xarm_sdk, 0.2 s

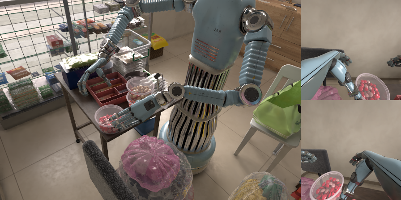R 639 -206 166, -1 67 -74, 100 4 3, 108, tips 16 23 126, 25 155 127, 7 155 127, -11 156 122, -28 156 103. L 631 16 170, 9 -68 -73, -99 -13 0, 108, tips 16 -23 126, 25 -155 127, 7 -155 127, -11 -156 122, -28 -156 103. Camera 976 530 797, -52 -54 -66, -76 64 7
right.set_servo_cartesian([638.6, -205.6, 165.8, 177.7, -41.9, 94.0])
right.set_gripper_position(850)
right.move_thumb(16.1, 22.8, 126.3)
right.move_index(24.9, 155.2, 127.3)
right.move_middle(6.5, 155.1, 127.3)
right.move_ring(-11.4, 155.8, 122.4)
right.move_little(-27.9, 155.9, 102.9)
left.set_servo_cartesian([630.7, 15.5, 170.2, -179.7, -43.5, -82.9])
left.set_gripper_position(850)
left.move_thumb(16.1, -22.9, 126.3)
left.move_index(24.9, -155.2, 127.3)
left.move_middle(6.5, -155.1, 127.3)
left.move_ring(-11.4, -155.9, 122.4)
left.move_little(-28.0, -155.7, 103.1)

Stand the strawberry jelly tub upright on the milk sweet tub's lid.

right.set_servo_cartesian([650.4, -192.3, 142.7, 181.3, -37.4, 94.0])
right.move_middle(6.6, 155.1, 127.3)
left.set_servo_cartesian([635.6, 4.2, 143.7, -181.6, -38.4, -83.9])
